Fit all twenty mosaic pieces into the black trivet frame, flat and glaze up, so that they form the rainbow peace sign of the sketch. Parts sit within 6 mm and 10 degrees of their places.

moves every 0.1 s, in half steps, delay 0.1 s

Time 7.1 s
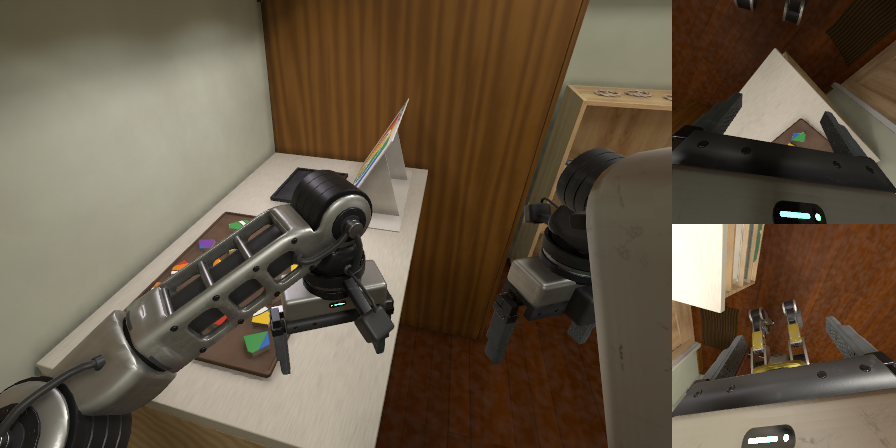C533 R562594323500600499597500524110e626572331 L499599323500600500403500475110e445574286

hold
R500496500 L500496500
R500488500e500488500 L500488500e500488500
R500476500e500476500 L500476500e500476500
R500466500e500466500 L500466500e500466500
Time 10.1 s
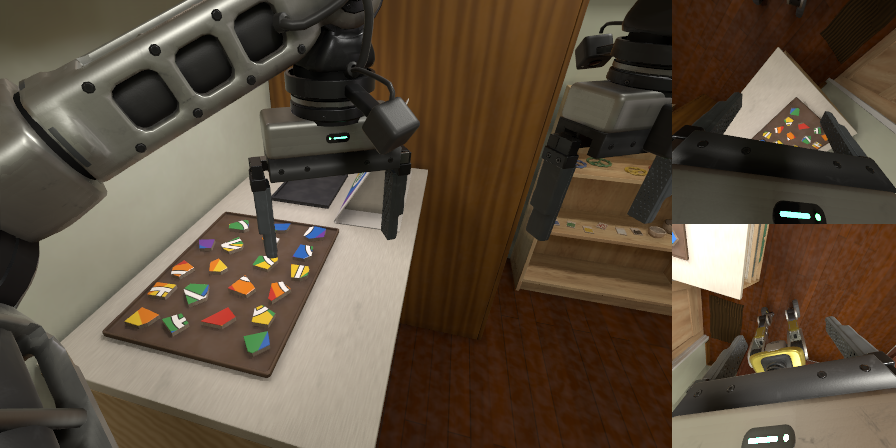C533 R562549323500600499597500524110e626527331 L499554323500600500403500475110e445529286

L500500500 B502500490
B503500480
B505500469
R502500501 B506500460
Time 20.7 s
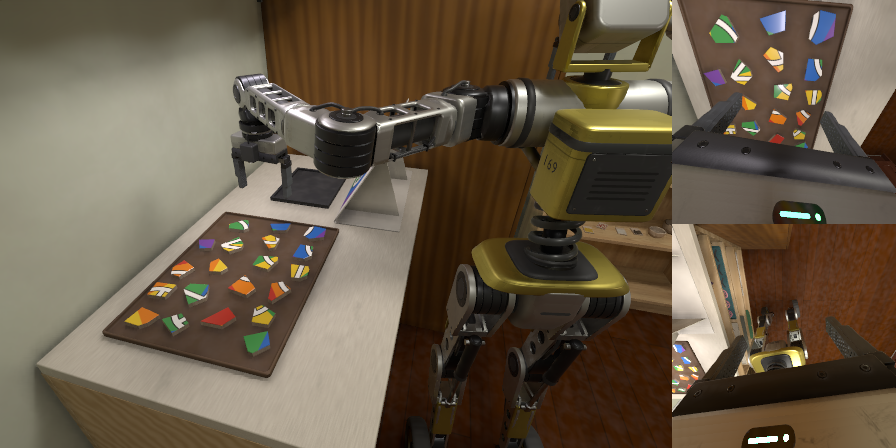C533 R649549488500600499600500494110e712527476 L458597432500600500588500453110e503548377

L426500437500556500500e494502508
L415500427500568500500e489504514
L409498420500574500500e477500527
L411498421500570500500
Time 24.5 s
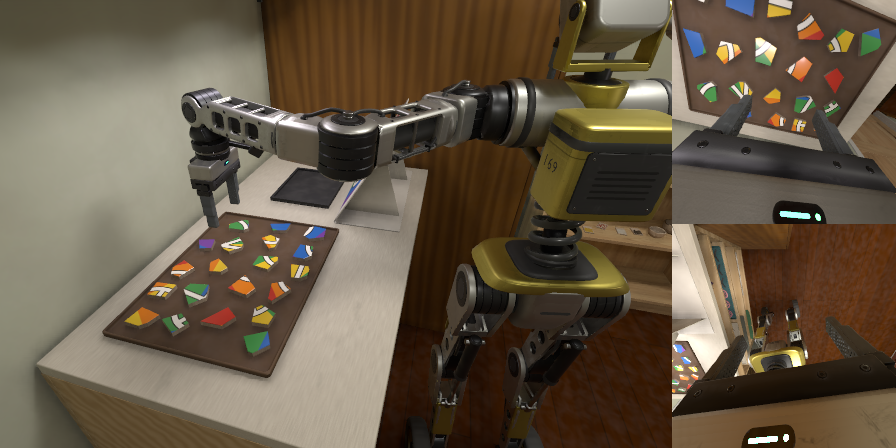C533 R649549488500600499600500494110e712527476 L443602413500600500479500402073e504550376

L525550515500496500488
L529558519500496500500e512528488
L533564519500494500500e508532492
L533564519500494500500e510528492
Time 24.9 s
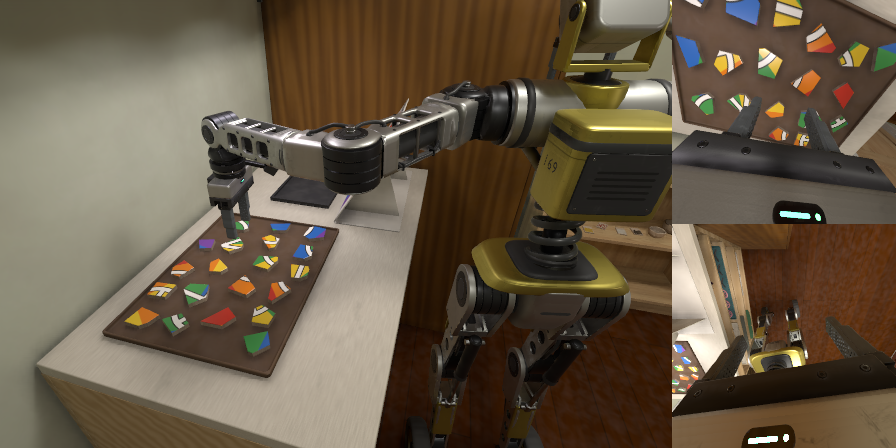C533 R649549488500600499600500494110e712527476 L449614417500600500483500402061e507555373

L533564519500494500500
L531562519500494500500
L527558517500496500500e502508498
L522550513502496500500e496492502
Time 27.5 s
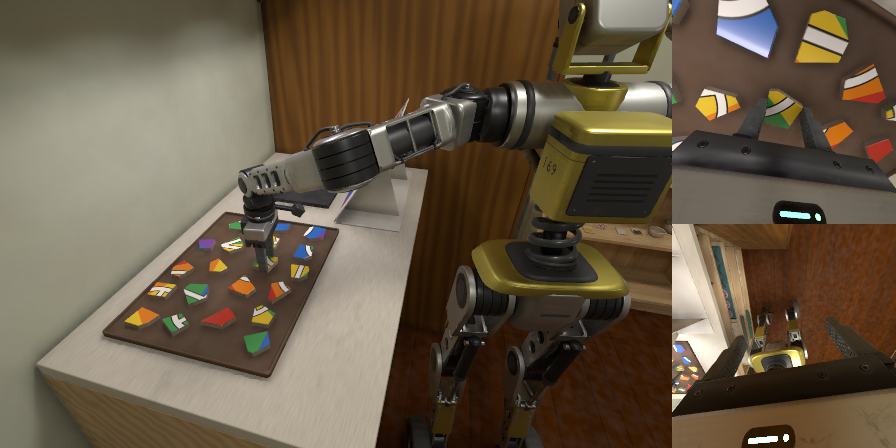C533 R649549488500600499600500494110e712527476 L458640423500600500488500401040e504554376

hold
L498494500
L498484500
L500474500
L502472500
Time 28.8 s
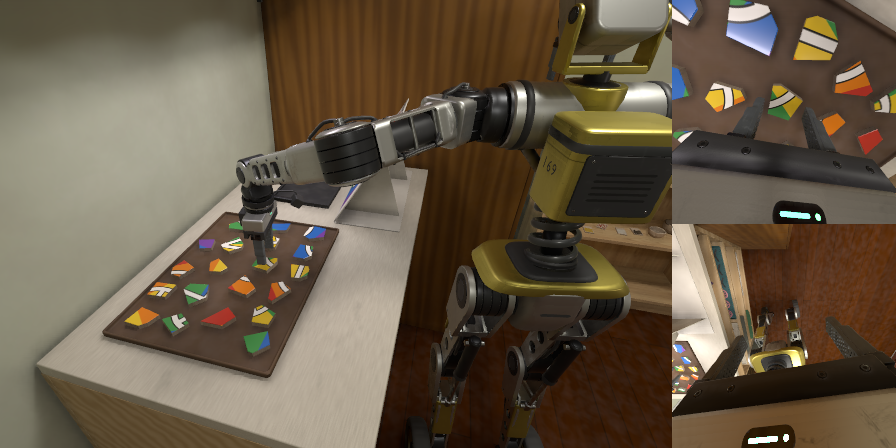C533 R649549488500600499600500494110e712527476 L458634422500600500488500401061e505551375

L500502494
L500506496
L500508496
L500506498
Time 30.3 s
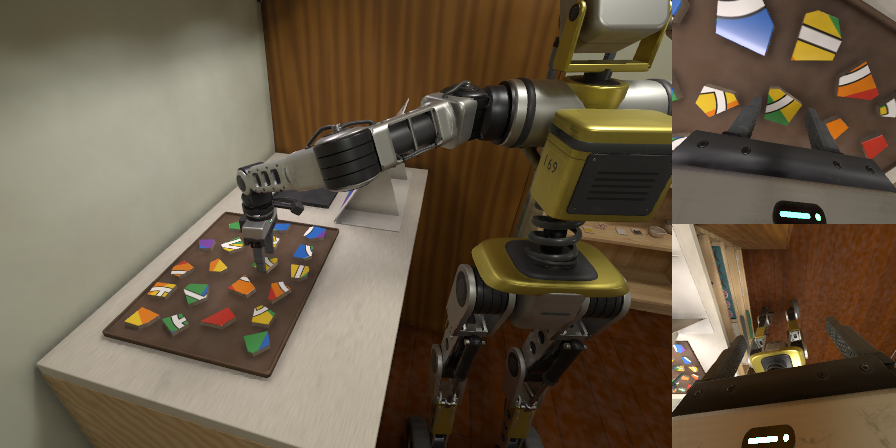C533 R649548488500600499600500494110e712526476 L458640422500600500488500401061e504554376

L500510500
hold
hold
L500500500500500500479
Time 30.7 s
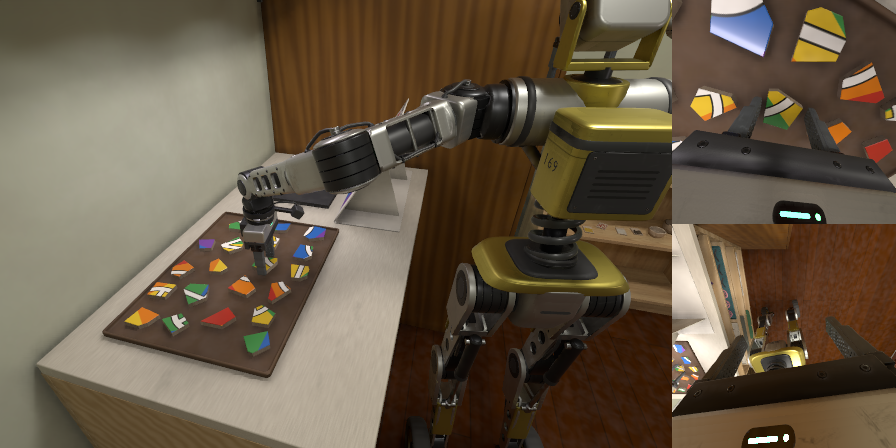C533 R649549488500600499600500494110e712526476 L458641422500600500488500401061e504555376

hold
hold
hold
L500498500
L500490500
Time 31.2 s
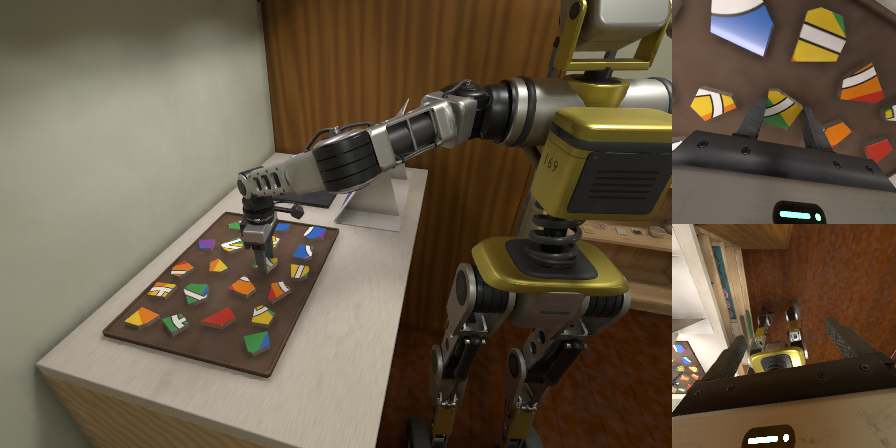C533 R649549488500600499600500494110e712526476 L458641422500600500488500401048e504555376

L500480500
L500474498
L500472498
L500482500
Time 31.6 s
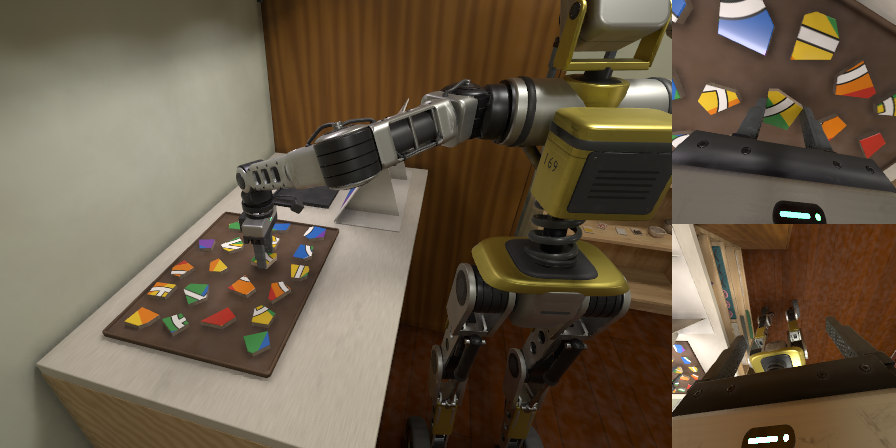C533 R649549488500600499600500494110e712526476 L458636421500600500488500401048e505552375

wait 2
L500500500
hold
L502498504500498500500
L504498510500494500500
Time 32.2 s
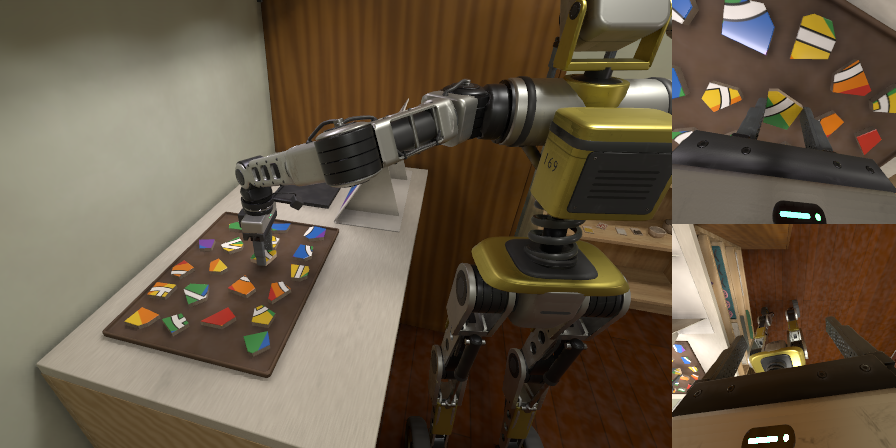C533 R649549488500600499600500494110e712526476 L458635422500600500489500401048e505551375

L511498526500486500500
L518498547500476500500e490504512
L525496571500462500500e479506525
L534496593500450500500e468506541
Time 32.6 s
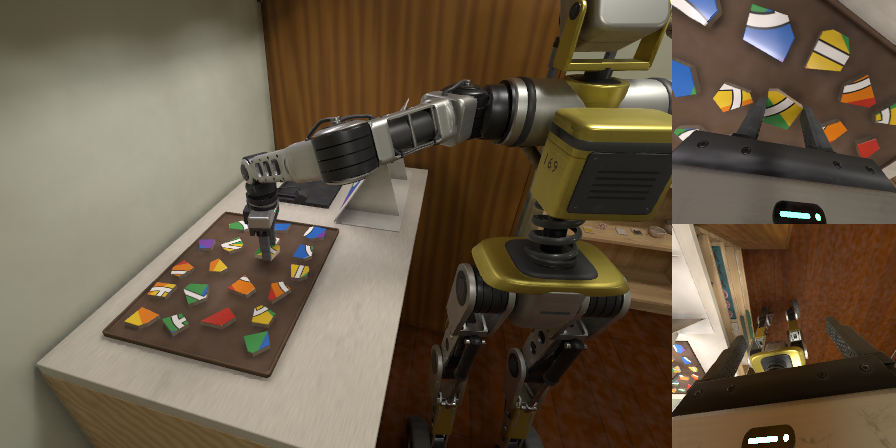C533 R649549488500600499600500494110e712527476 L461635429500600500504500400048e502552379

L542496612500442500500e462510555
L547496622502436500500e457510568
L547496626502432500500e457510580
L547498626500432500500e458510592
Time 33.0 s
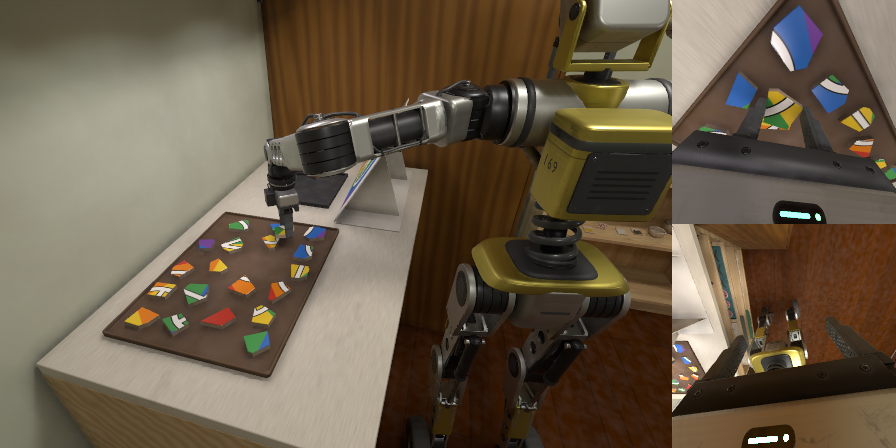C533 R649549488500600499600500494110e712527476 L471634455500600500547500412048e493554394

L547498626500432500500e464504601
L549498626502430500500e470498613
L547498626502430500500e479494619
L547500624500432500500
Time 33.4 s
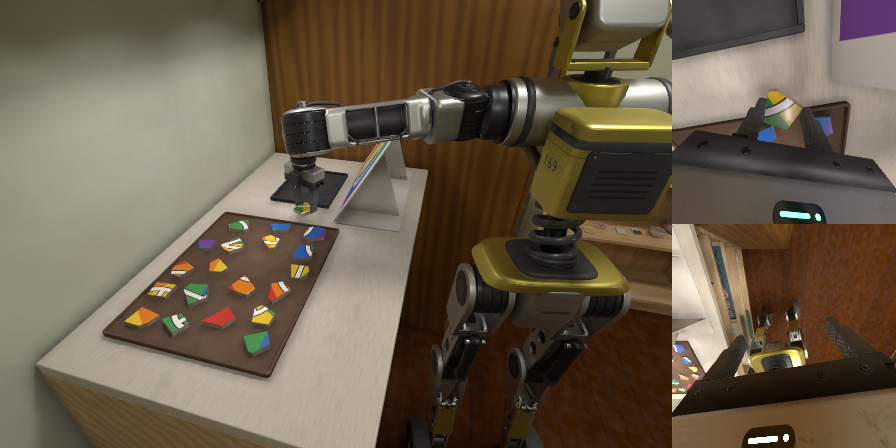C533 R649549488500600499600500494110e712527476 L482634483500600500585500447048e486554419

L544498616502438500500
L540500602502446500500
L531504579500458500500
L520510555500470500500
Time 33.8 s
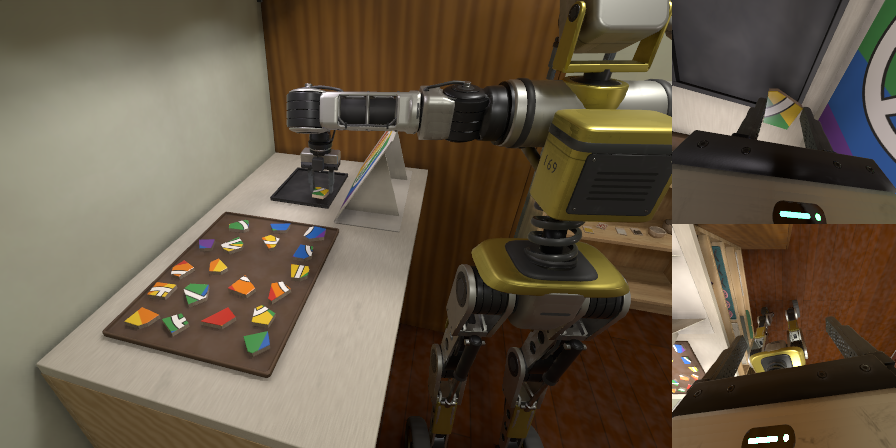C533 R649548488500600499600500494110e712527476 L491634507500600500599500489048e488552442

L511512530502482500500
L505510514502492500500
L500506504500496500500
hold
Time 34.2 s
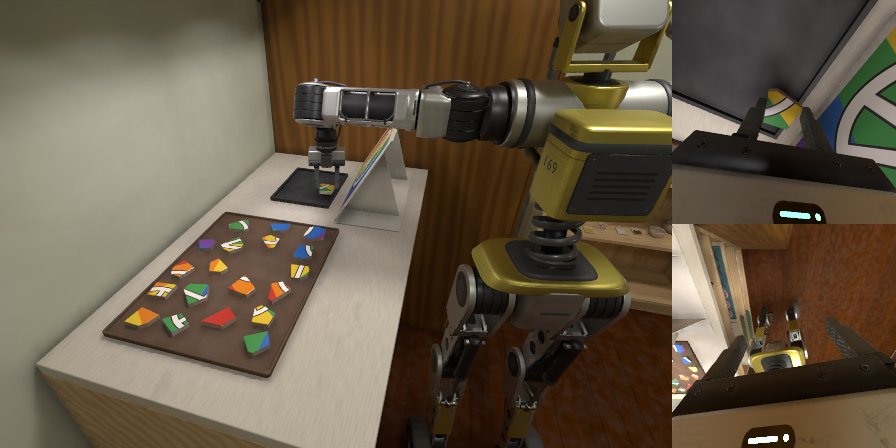C533 R649548488500600499600500494110e712527476 L493636513500600500600500501048e489552447

L500500500
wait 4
L500498502
L500498504
L502500510
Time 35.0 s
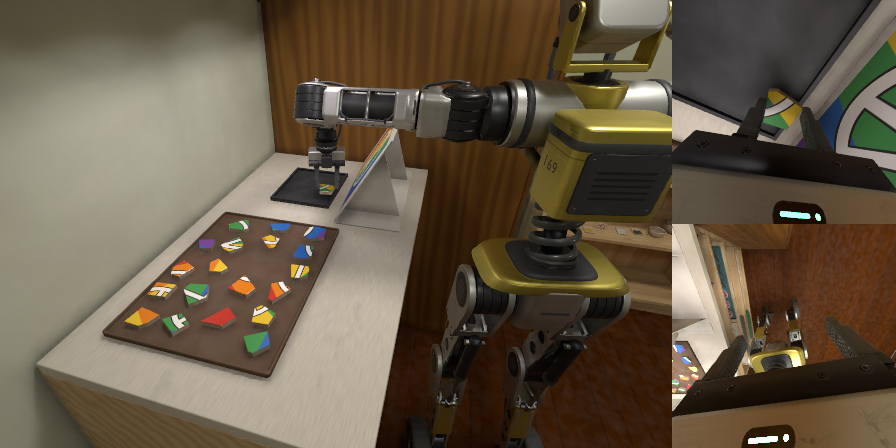C533 R649549488500600499600500494110e712527476 L493636514500600500600500502048e489552447

L501500514500498500500e503494516
L502500512
hold
L500500502
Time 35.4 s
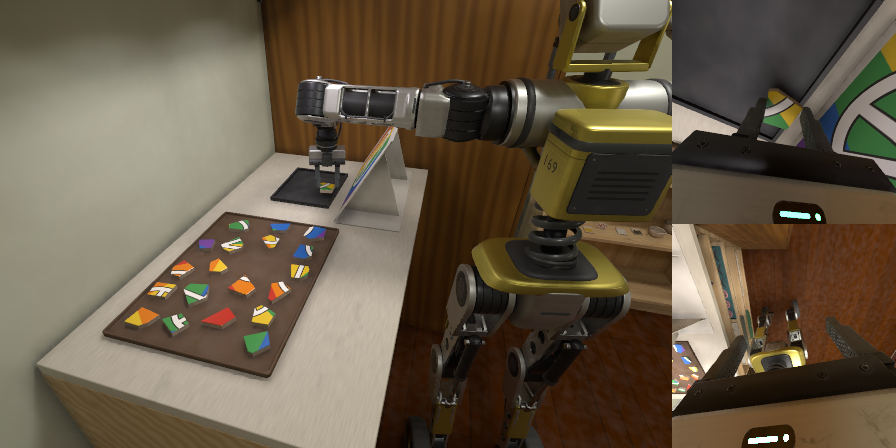C533 R649549488500600499600500494110e712527476 L494636516500600500600500503048e490552450

hold
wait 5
L498506500
L498512500
L500518500
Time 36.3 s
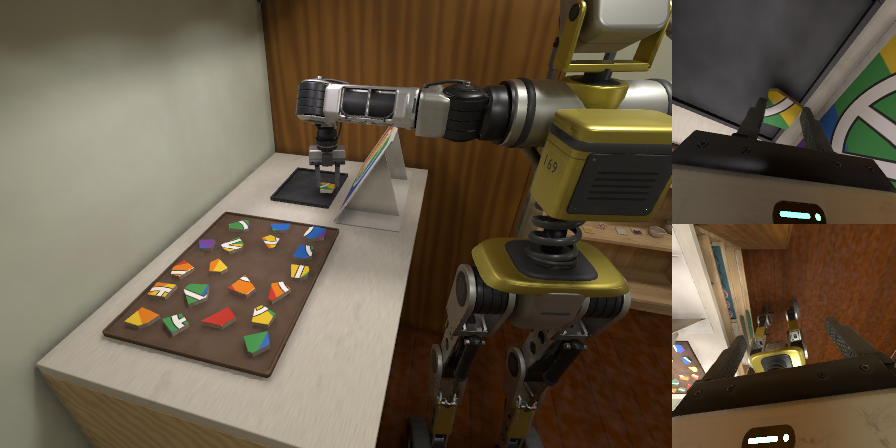C533 R649549488500600499600500494110e712527476 L493637516500600500600500503048e490552451

L500520500
L500514500
L502506500
hold
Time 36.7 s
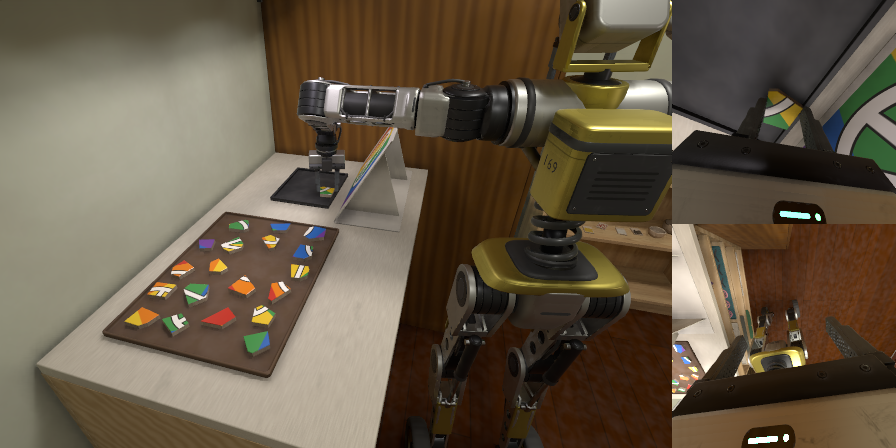C533 R649549488500600499600500494110e712527476 L493640516500600500600500503048e491553452

hold
L500500500500500500514
L500500500500500500506
hold
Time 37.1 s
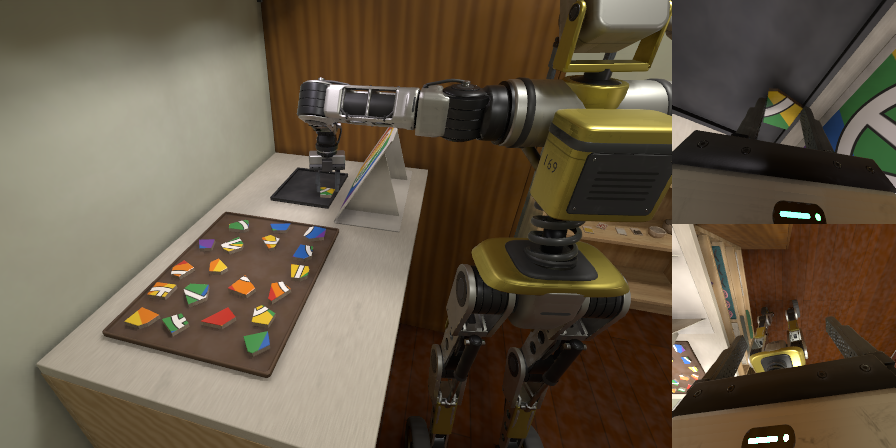C533 R649549488500600499600500494110e712527476 L493640516500600500600500503062e491553452

hold
hold
hold
L500492500
L500484498502498500504
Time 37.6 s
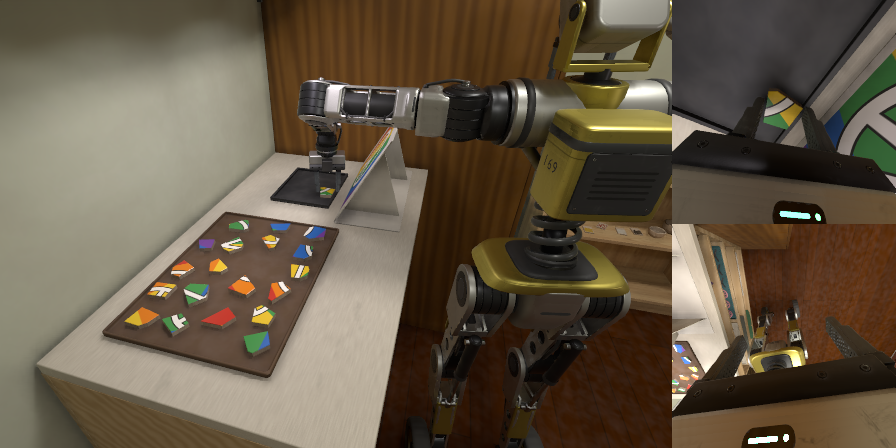C533 R649549488500600499600500494110e712527476 L493640516500600500600500502054e491553452

L496476492502490500500
L491472484504480502500
L483476471506466502500
L478486459506450500500
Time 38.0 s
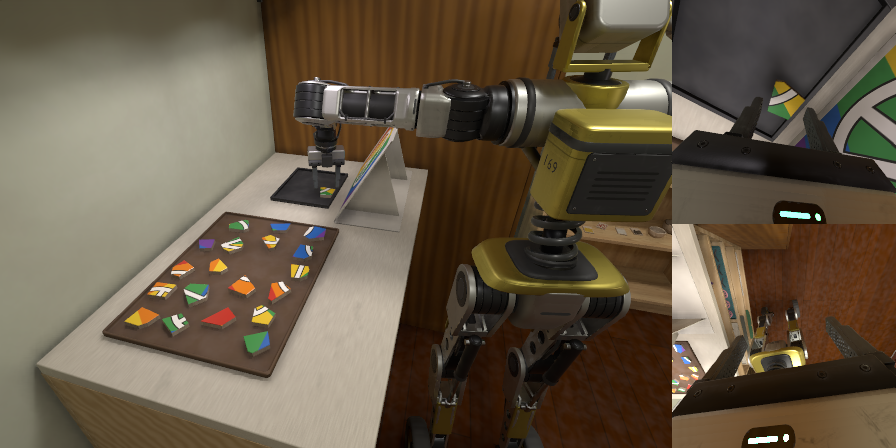C533 R649549488500600499600500494110e712527476 L491634512499600503598501518058e488552444

L472492449506436502500
L466498441506426502500
L464500435506420504500
L463500433506418506504
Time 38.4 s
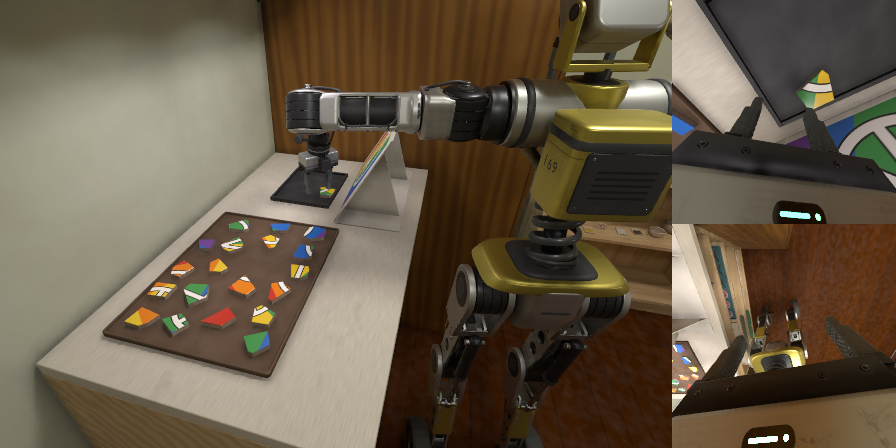C533 R649549488500600499600500494110e712527476 L484633500494600506574500567058e486553429

L463498433506416508500e503508432
L463500431504416508500e504512436
L463500431504418508500e506510446
L463500431502418510500e508506450
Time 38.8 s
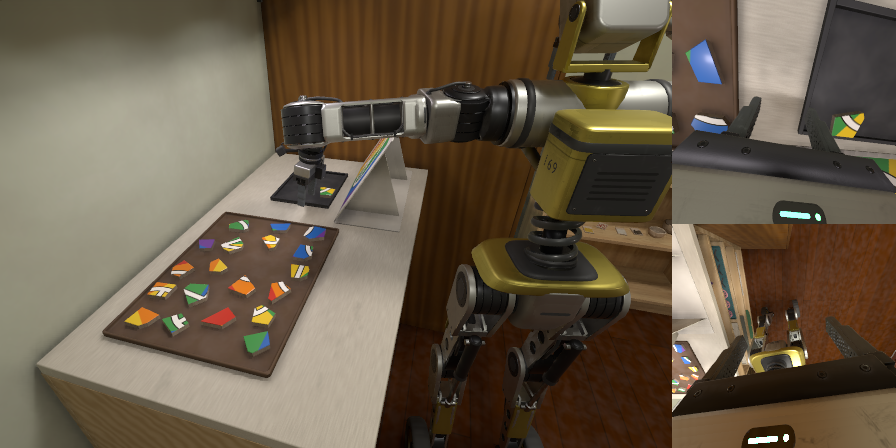C533 R649549488500600499600500494110e712527476 L476633484484599503520500598062e487554415

L463500431500416510500
L463500431498416508503
L463500429496418508500
L465498429496418508500e507504474
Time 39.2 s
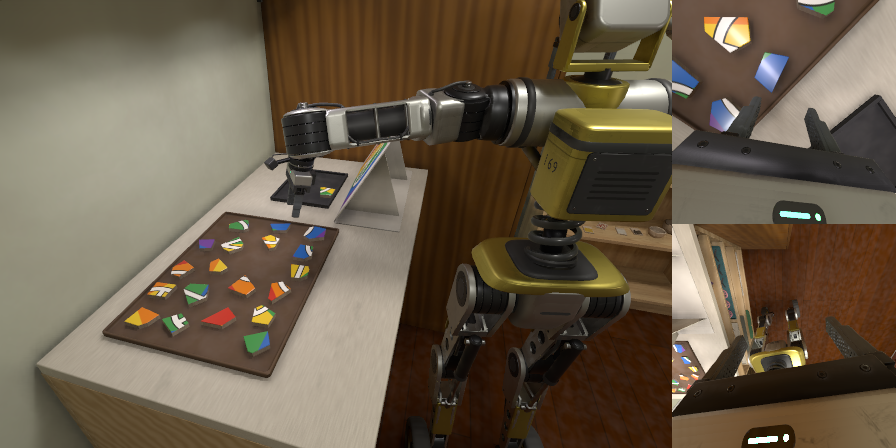C533 R649549488500600499600500494110e712527476 L467633469480597490457500590065e488555407

L465498429494418508496e507508476
L467500431494418506500e505508486
L468500437494424504500e505502486
L472500443494434504500e502504494
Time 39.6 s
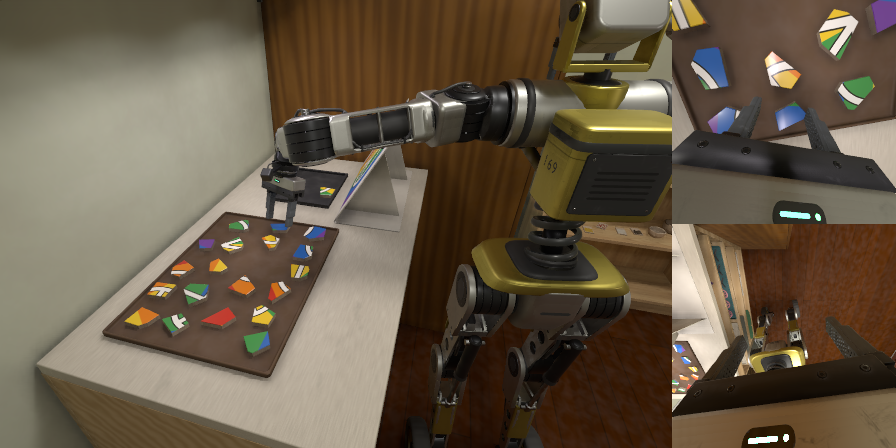C533 R649549488500600499600500494110e712527476 L460633453486596475413500549061e489556403

L480504455494448504500
L487508469496464502500
L491510482496480500500
L496510492498490500500
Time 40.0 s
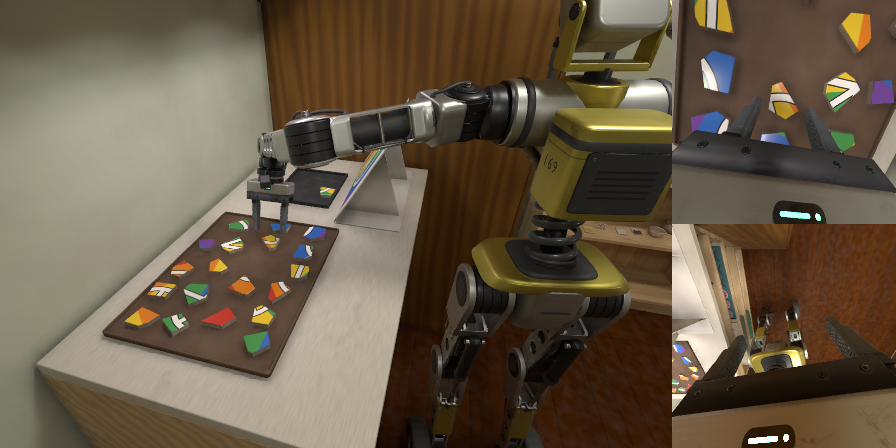C533 R649549488500600499600500494110e712527476 L456634446494595469402500521061e489556403

hold
hold
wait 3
L498502504
L496504506
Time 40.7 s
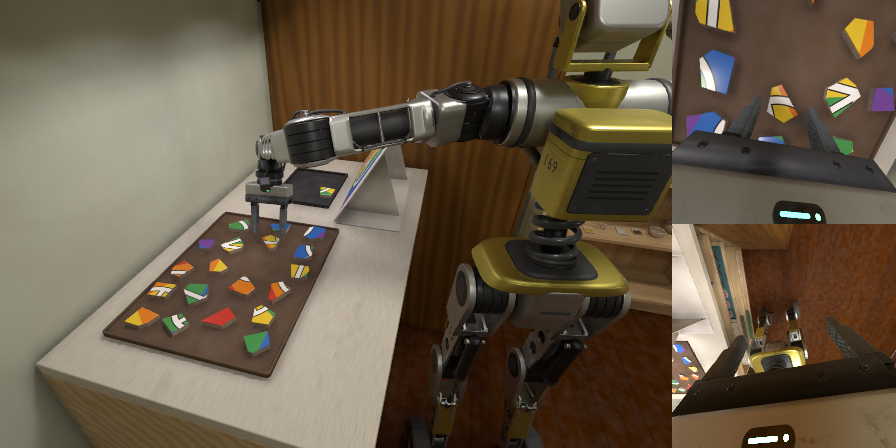C533 R649549488500600499600500494110e712527476 L456635446494595468402500519061e489556403

L498510506500502500500
L500514506
L500518502
L500520500
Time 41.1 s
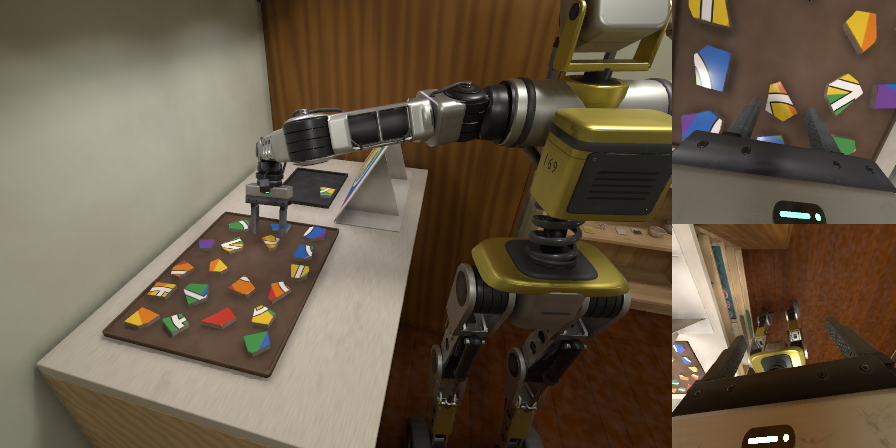C533 R649549488500600499600500494110e712527476 L456638447493595468402500520061e489556405

L498516500
L500508500
hold
L500502500
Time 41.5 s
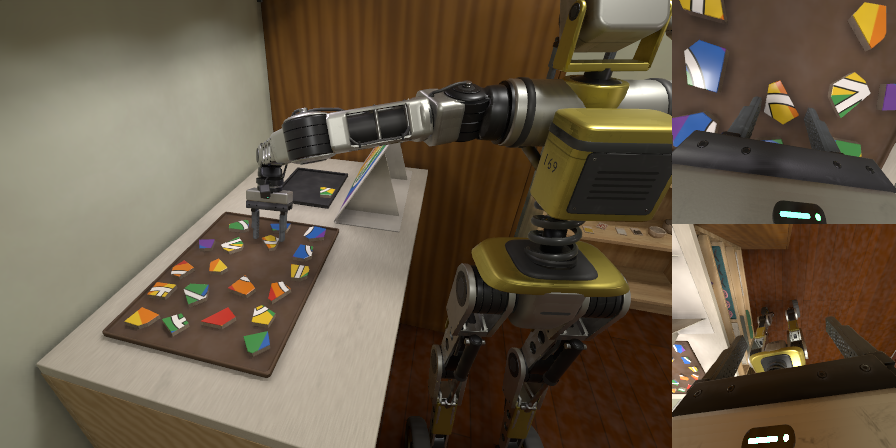C533 R649549488500600499600500494110e712527476 L456640447493595468402500520061e488556406

L500502500500500500479
L500500500
hold
hold
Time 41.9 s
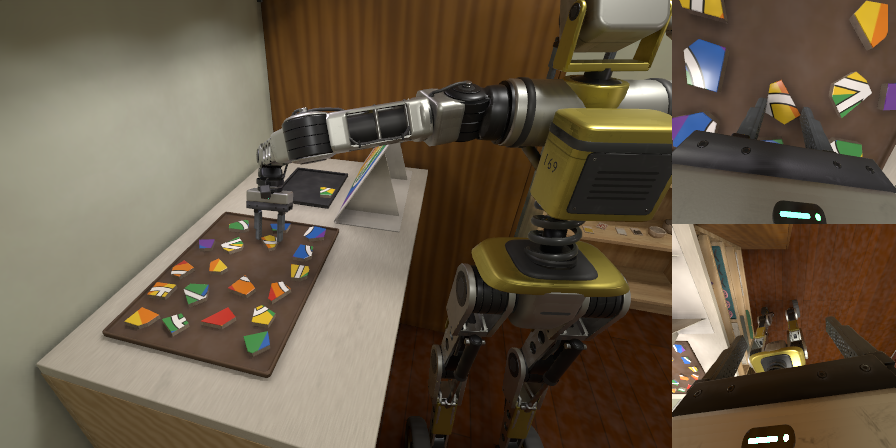C533 R649549488500600499600500494110e712527476 L456641447493595468402500520048e488556407

L500498500
L500490500
L500482500500500500490
L500474500
L500472500e505506486
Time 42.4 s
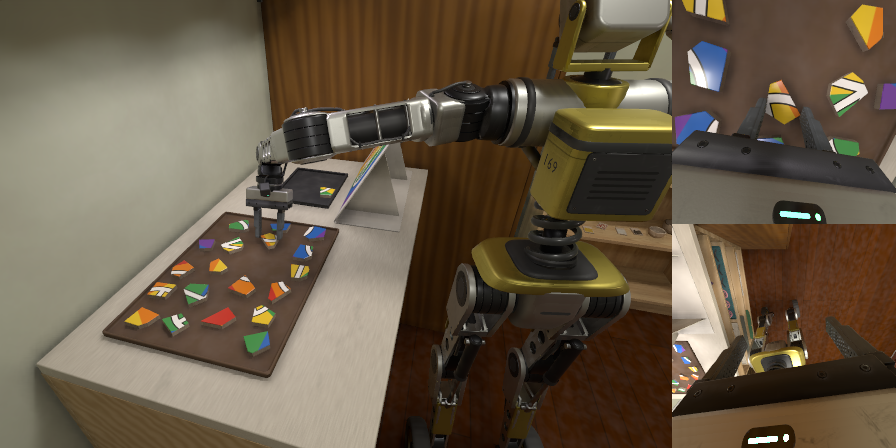C533 R649549488500600499600500494110e712527476 L456638447494595469402500520047e489556405

L500482500e502504492
L500494500e500500498
hold
hold
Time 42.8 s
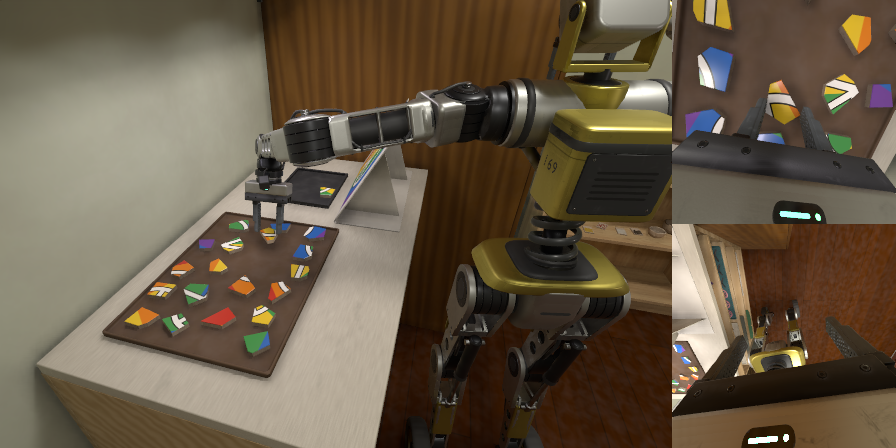C533 R649549488500600499600500494110e712527476 L456635447493595468402500520047e489557404

L502500504500502500500
L502500508500506500500
L503498520500518500500
L507496536500532500500
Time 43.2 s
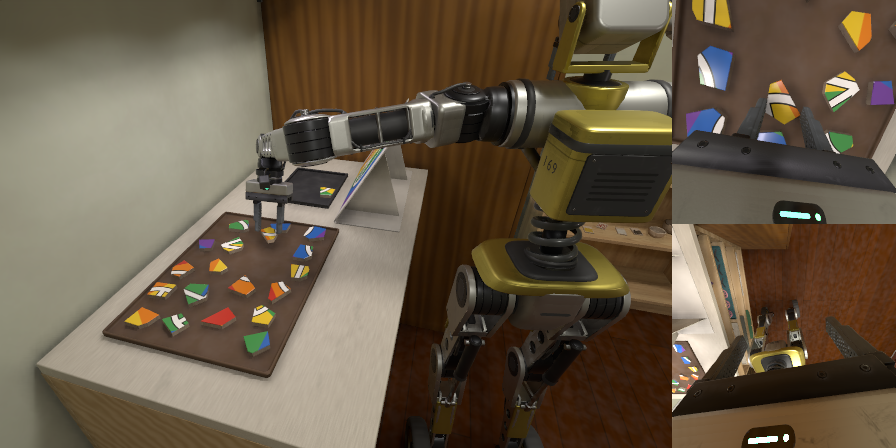C533 R649548488500600499600500494110e712527476 L456635448492595469403500524047e489556405

L512496556500548500500
L515498577500564500500
L517498589500576500500
L518496599500584500500
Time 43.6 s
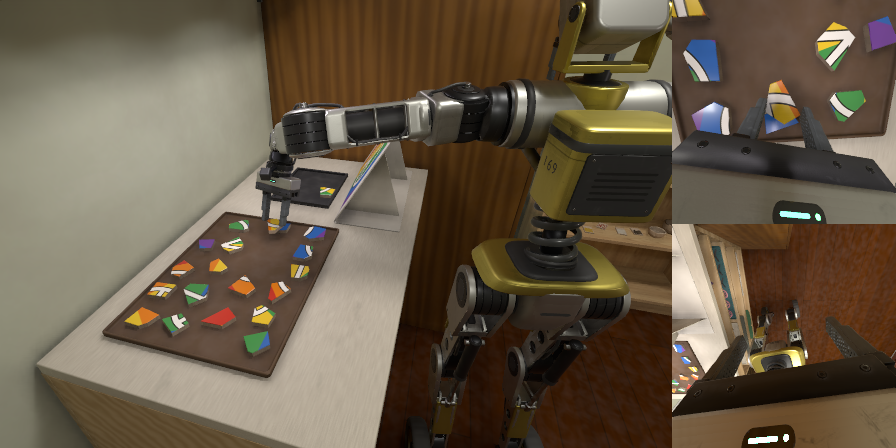C533 R649549488500600499600500494110e712527476 L459634462480595474421500561047e487554413

L520496603500586500500
L522498603500586500500
L522498603502588500500
L522496603502588500500
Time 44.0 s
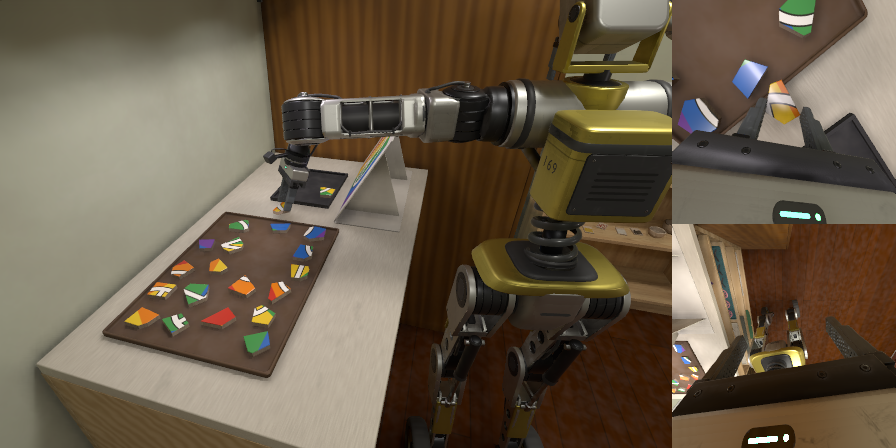C533 R649549488500600499600500494110e712527476 L464633485469595492476501597047e486553425

L524498601500586500500
L524498603500588500500
L524498603500588500500
L524500601500588500500e506494558
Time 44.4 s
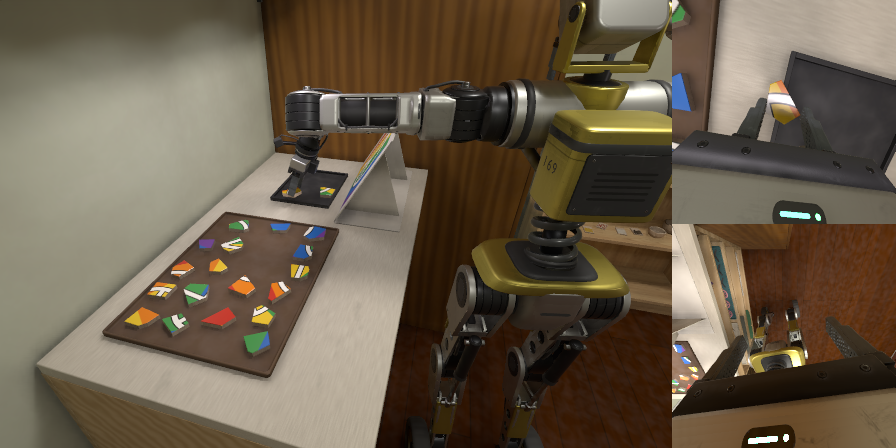C533 R649549488500600499600500494110e712527476 L469633508471595513542501591047e487553436

Re502496498 L526500601502586500500e514490565
L524498601502586500500
L522498593500580500500
L521502579500570500500
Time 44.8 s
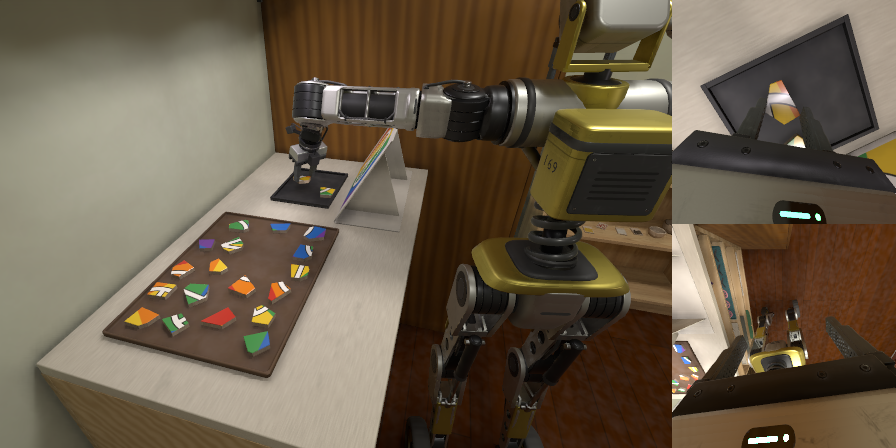C533 R649549488500600499600500494110e712526476 L475633530485595528589500546047e491552451

L518506563502556500500
L512510545502540500500
L507510524500524500500
L502510510500512502500
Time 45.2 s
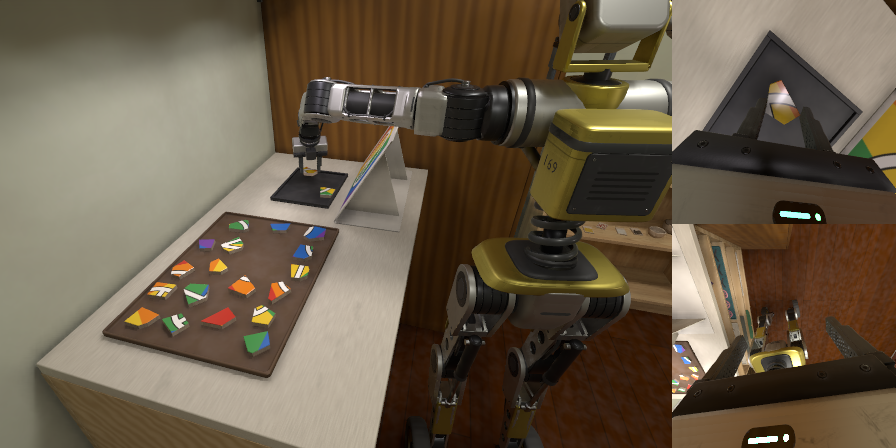C533 R649549488500600499600500494110e712526476 L478635543497595532600500510047e495555461

hold
hold
L500500500
hold
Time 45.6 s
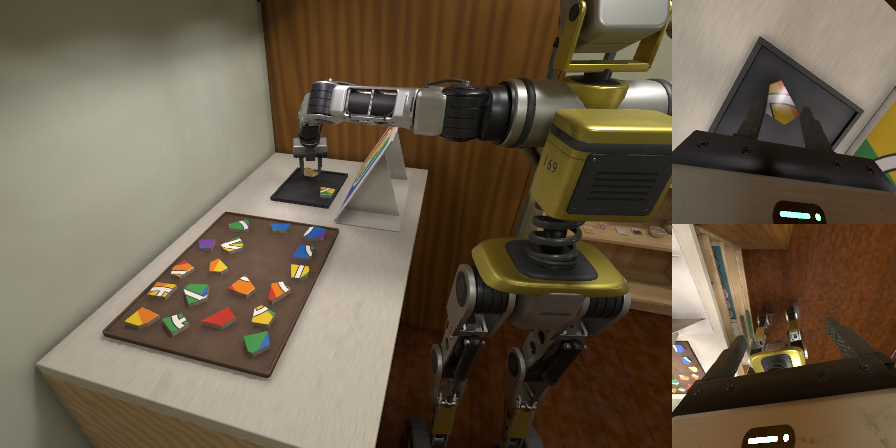C533 R649549488500600499600500494110e712526476 L478636544497595533600500507047e496555461

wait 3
L500500498
L498502496500502498500
L498506496
L498512498
L500514500
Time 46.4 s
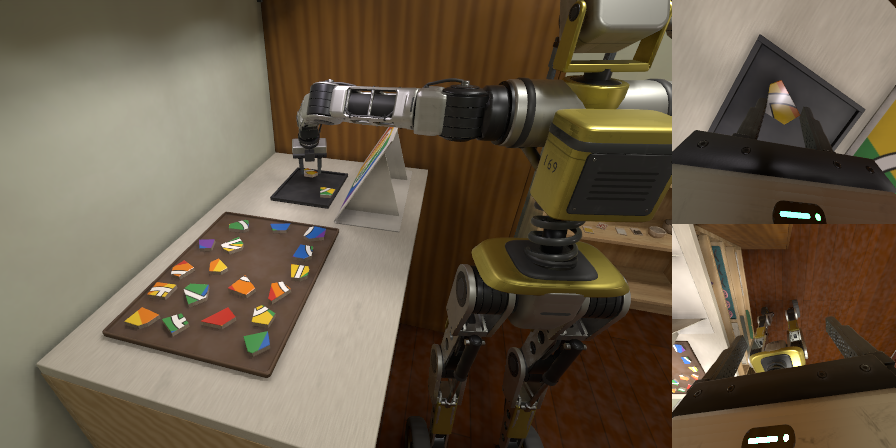C533 R649549488500600499600500494110e712526476 L478637543498595532600500506047e496556461

L500514500
L500512500
L500508500
hold
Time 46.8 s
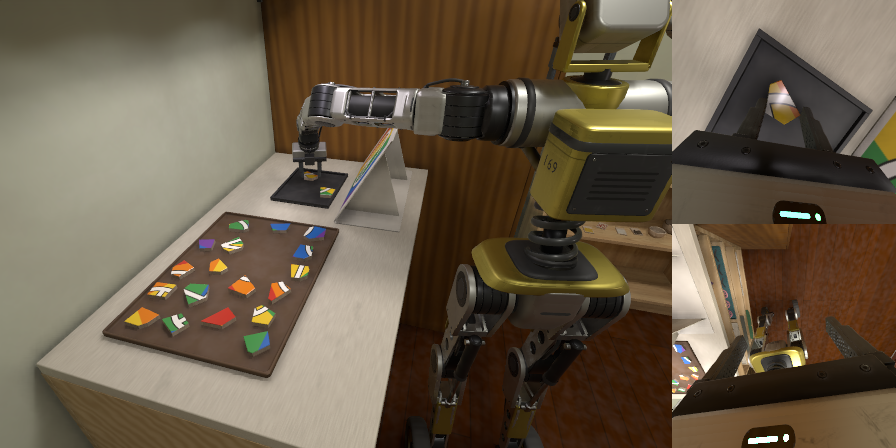C533 R649549488500600499600500494110e712526476 L478640543498595532600500506047e496557462

hold
hold
L500500500500500500514
L500500500500500500507
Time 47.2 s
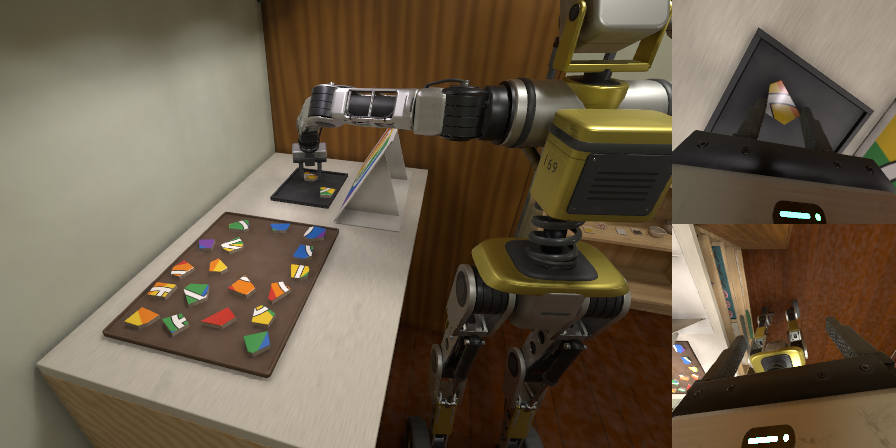C533 R649549488500600499600500494110e712526476 L478640543498595533600500506061e496557462

hold
hold
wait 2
L500492500498500502500
L498482498498498502500
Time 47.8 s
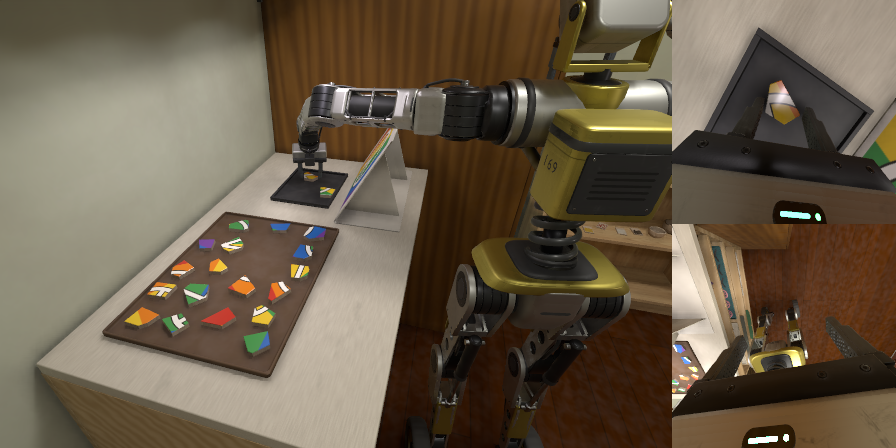C533 R649549488500600499600500494110e712526476 L478640543498595532600500506054e496557462

L494474488498492500500
L489474474496486498504
L480478451496474498500
L471484429494462500500
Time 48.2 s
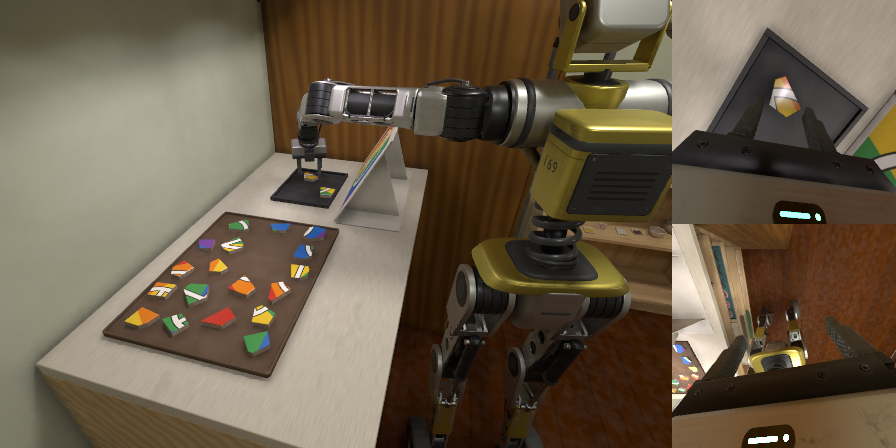C533 R649549488500600499600500494110e712526476 L476634539496595530599500514058e493553456

L462492406492450498500
L456498392492440496500
L453500382494436496500
L451500380494434496500
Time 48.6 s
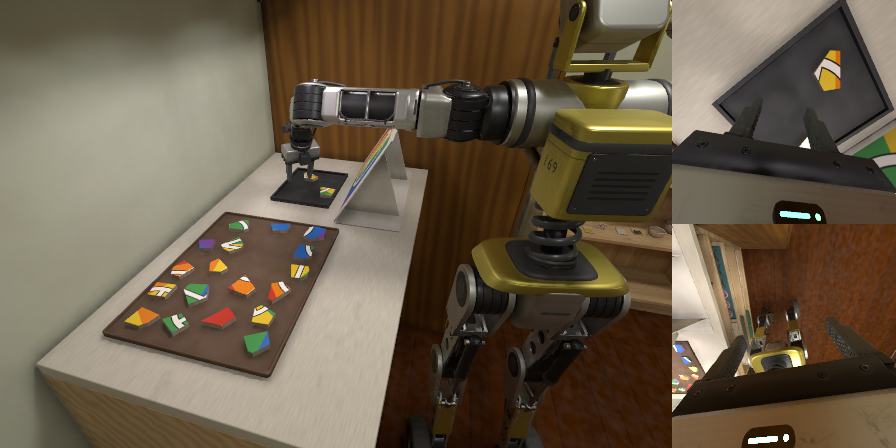C533 R649549488500600499600500494110e712526476 L467633517487597521585500552058e487552437

L451502378492432494500
L453502378492432492505e501510422
L453502378494432492500e503514422
L455502378496434490500e507510426
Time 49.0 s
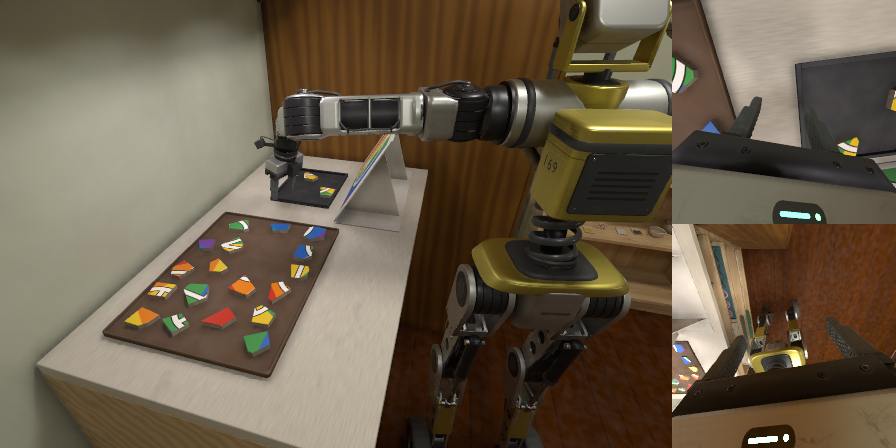C533 R649549488500600499600500494110e712526476 L456633490484598509548500588063e486554418

L455500378496434490500e511506430
L453500378496434490500e514506437
L453500380498434492500e516508441
L455502380500432492503e514506450
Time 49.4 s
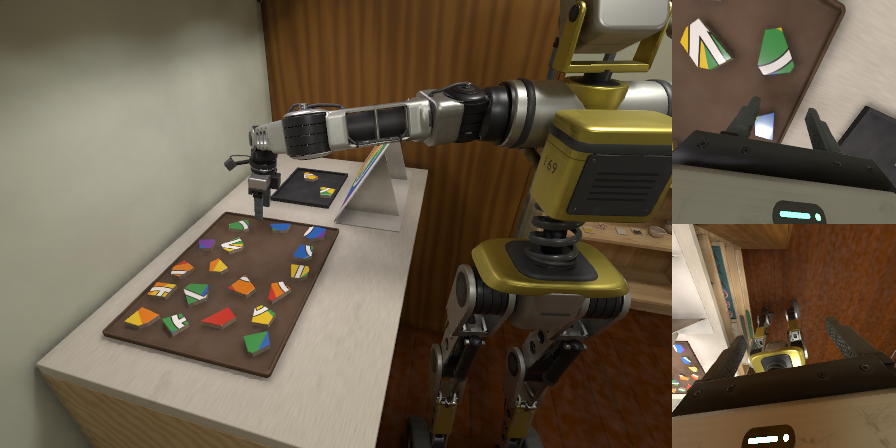C533 R649548488500600499600500494110e712526476 L446633463490599500498500600063e489556404

L453502380502434492500e516506455
L454500384502436492497e518506461
L458500392502440494500e513510472
L462500404502446496500
